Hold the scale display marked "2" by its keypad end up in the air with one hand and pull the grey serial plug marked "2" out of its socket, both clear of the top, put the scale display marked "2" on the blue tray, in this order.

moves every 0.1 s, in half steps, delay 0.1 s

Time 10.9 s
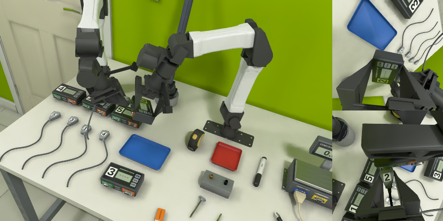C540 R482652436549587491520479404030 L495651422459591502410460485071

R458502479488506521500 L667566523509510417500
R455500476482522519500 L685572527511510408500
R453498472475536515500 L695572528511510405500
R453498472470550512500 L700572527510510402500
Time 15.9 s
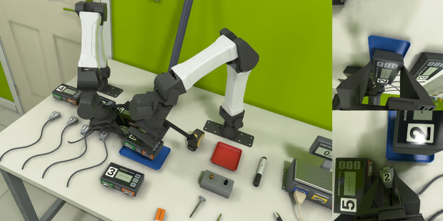C540 R482683431553584485483493402030 L506677406470595510460497408071

L508534506505498497500
L503522503504498498500
L502514501503498500500
L499512502
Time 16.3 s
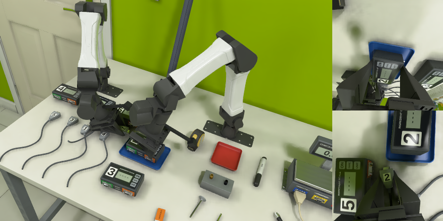C540 R482683431553583485483494402030 L507680407473596511461500408071

hold
R494528508505504504512 L499512502503498500510
hold
R495528509
R494528513509502505500
R495524512 L502508501
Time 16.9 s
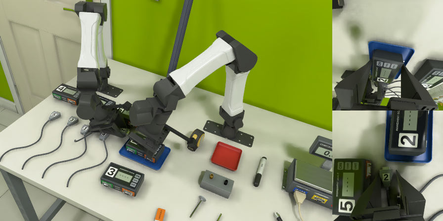C540 R482683430554583484482492402042 L506680407472595511461499408075

R495502506506502505500 L500488503503498500500
R494472501503500505500 L500462500
R487432497500498503500 L507428495502500501500
R473394496497496500500 L512392489500502503500
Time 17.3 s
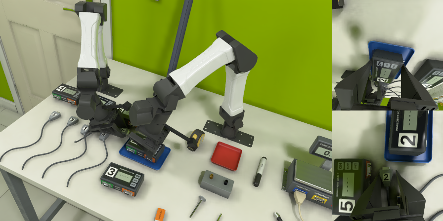C540 R481683431553583485481494402042 L507679407473596512461500408075

R456364497 L530372483
R441362511494496498500 L551368485
R446390531 L560388493502504501500
R465424546 L559418504
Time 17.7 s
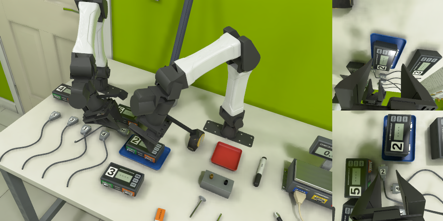C540 R474665426552583478480487403042 L508663403469595509461497408075

R486456545 L545452511
hold
hold
hold
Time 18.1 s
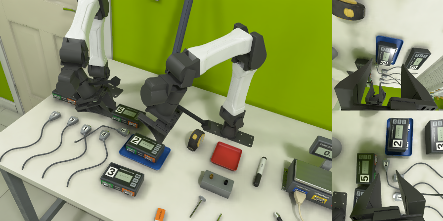C540 R471660431552584484482492402042 L514657403472595511460499408075

L502484501
hold
hold
hold
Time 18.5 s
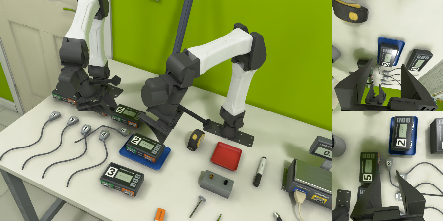C540 R471660433553584486483494402042 L515657404473596512460500408075

hold
hold
hold
hold
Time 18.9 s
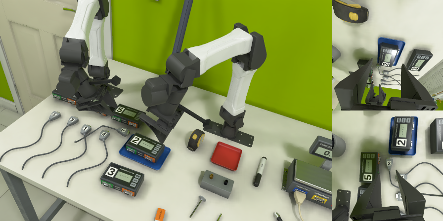C540 R471660433553584486483494402042 L515657404473596512460500408075

hold
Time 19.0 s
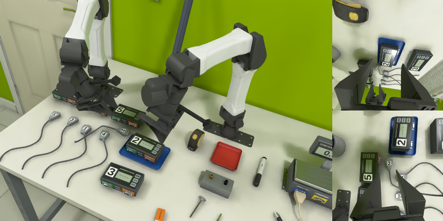C540 R471660433553584486483494402042 L515657404473596512460500408075

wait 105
R501482498
hold
hold
hold
hold
hold
hold
hold
hold
hold
hold
hold
hold
hold
hold
hold
hold
hold
hold
hold
hold
hold
hold
hold
hold
hold
hold
hold
hold
hold
hold
hold
hold
hold
hold
hold
done
